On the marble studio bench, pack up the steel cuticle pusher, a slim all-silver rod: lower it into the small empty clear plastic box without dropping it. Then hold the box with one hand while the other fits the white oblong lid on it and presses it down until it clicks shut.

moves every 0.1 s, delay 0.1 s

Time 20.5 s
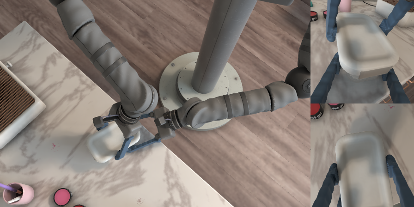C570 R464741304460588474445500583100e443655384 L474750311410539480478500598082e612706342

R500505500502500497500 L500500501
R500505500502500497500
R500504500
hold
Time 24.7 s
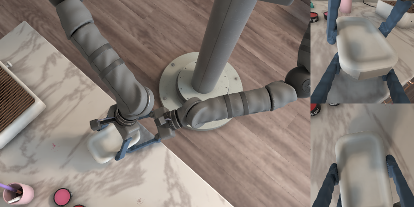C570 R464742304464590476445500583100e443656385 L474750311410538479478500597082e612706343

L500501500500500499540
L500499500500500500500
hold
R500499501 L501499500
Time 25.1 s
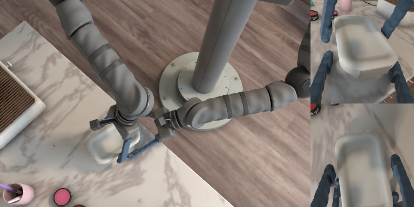C570 R464742304464590476445500583120e443656385 L474750311410539479478500597122e612706343

R502491502 L508496501
R505479504 L518492504
R511464507 L530485507
R516453510 L540477509
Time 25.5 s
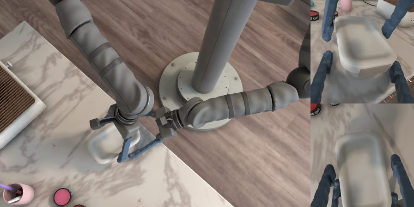C570 R465739304464590476445500583120e442654385 L477749312410539479478500597124e618707343

R521447514 L545471510
R524446517 L545466510e551494492
R523452516 L538467509
R519462514 L529472508
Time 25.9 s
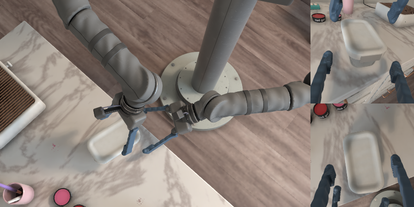C570 R471723309464590475445501583120e441645387 L491740314410539479477500597124e633707341

R513476509 L518481505
hold
R503495502
hold
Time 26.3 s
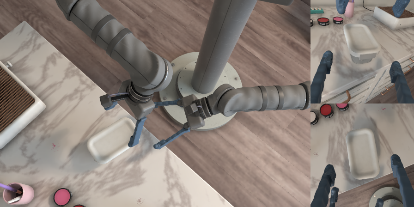C570 R475715311464590476445500583120e442641387 L497734316410539479477500597124e638706340

hold
hold
hold
hold
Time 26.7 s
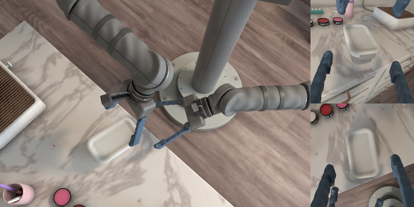C570 R475715312464590476445500583120e442641386 L497734316410539479478500597124e638706340

hold
hold
hold
hold
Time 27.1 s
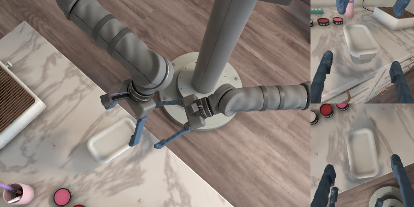C570 R475715311464590476445500583120e442641386 L497734316410539479478500597124e638706340

done
